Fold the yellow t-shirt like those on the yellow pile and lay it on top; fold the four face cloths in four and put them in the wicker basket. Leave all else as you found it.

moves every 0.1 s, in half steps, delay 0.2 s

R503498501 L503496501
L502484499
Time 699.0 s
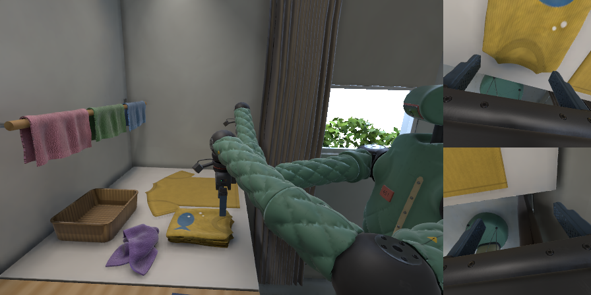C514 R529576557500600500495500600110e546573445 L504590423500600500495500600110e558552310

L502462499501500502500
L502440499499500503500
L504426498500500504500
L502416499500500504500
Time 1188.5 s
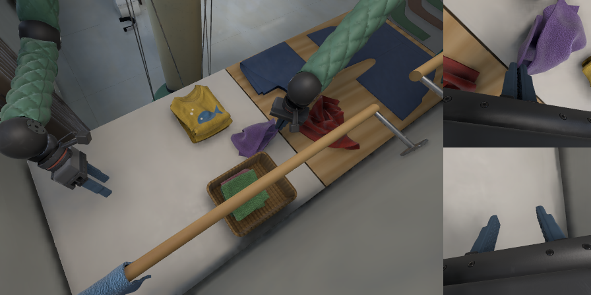C565 R431653289553581474546447429059e354639417 L562670351497600501406497535003e634553437

L488436500498510498500
L486436500499512496500
L486438502499512496500
L486436502499510496500
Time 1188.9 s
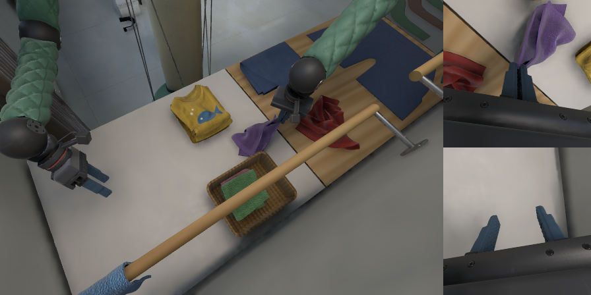C565 R431653289553581474546447429059e354639417 L560659350499600500409499541003e635549438

L484434500499510496500
L482434499499512496500
L480434499499512496500
L478434501498512498500e494482483
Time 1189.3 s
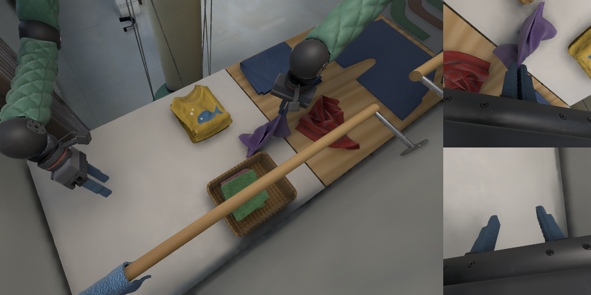C565 R431653289553581474546447429059e354639417 L558647350502600499412503547003e636546439

L478434499499512496500e495480481
L476434499497512495500e495480481
L476436499499512496500
L474434496498512498500
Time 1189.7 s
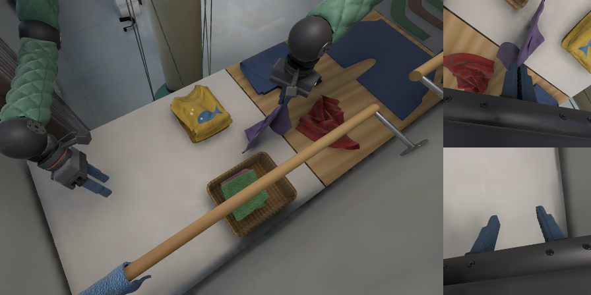C565 R431653289553581474546447429059e354638417 L554633350505600497417505555003e636541438

L471426494498514498500
L469426494496514497500
L465426493496514497500
L465430493498512498500
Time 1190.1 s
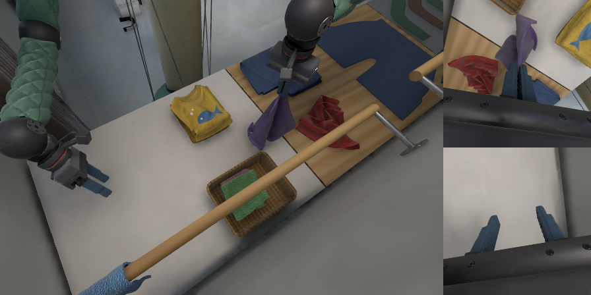C565 R431653289553581474546447429059e354638417 L549620349506600495422508562003e636538436

L461432490499512496500
L457438488499512496500e478478453
L456448486496514497500e478482454
L458458486496514497500
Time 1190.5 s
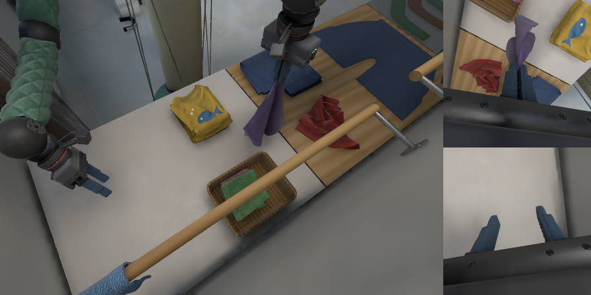C565 R431653289553581474546447429059e354639417 L541604346508599492429511569003e633533429

L455472488498512498500
L454482485498510498500
L450488481498508498500
L447488478498508500500
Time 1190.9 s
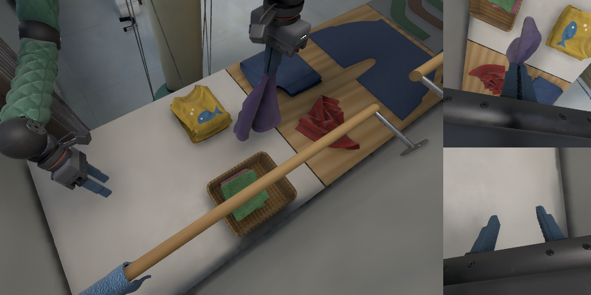C565 R431653289553581474546447429059e354639417 L533598343509599490435513575003e630531424

L443490478498508500500
L441492475498508500500e456500439
Re513498492 L439492473498508498500e452498437
L439490473498508498500e450496436
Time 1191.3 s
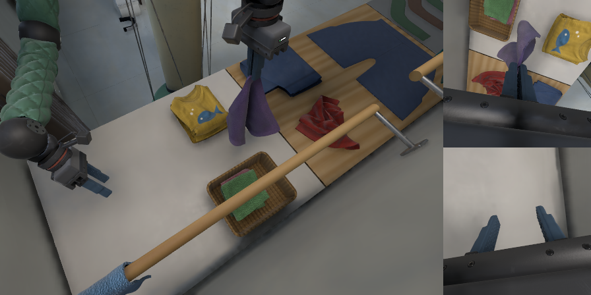C565 R431653289553581475546447429059e354639417 L523596338509599488439515578003e624532414

L441494475498506500500
L443492474498506500500
L445498476498506500500
L447496476498506500500
